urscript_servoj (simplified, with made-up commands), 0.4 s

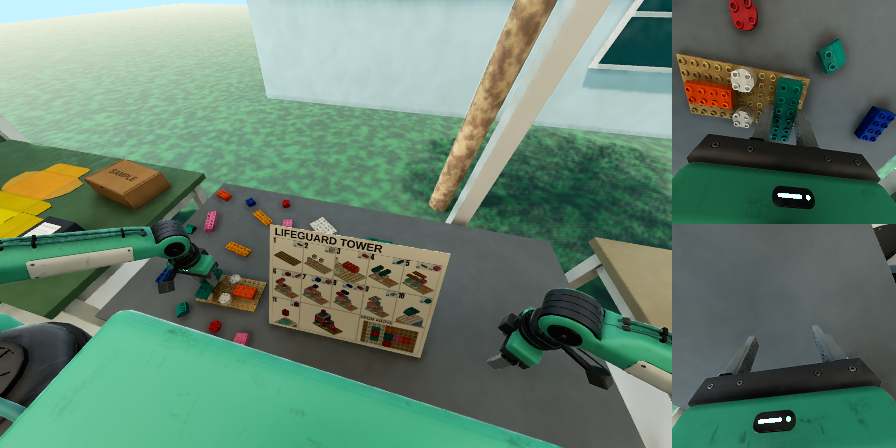R joints 51 75 -78 134 64 -80 4, 360 -326 79, 0 -1 -100, -84 54 -1, 80. L joints 81 93 -114 123 70 -62 39, 343 482 49, 0 0 -100, -7 100 0, 30. Torso joints 622. Base. Head 15 48. Camera 126 19 672, 65 17 -74, 26 -97 0
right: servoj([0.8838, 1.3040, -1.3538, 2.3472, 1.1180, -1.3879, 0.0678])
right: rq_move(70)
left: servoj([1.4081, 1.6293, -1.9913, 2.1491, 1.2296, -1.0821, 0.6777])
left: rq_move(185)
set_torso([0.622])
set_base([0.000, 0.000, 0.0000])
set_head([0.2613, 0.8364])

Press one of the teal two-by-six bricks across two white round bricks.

right: servoj([0.8887, 1.2989, -1.3511, 2.3450, 1.1245, -1.3960, 0.0680])
left: servoj([1.3831, 1.6024, -2.0133, 2.1219, 1.2132, -1.0357, 0.6903])
left: rq_move(207)
set_torso([0.620])
set_base([0.000, 0.000, -0.0002])
set_head([0.2591, 0.8364])
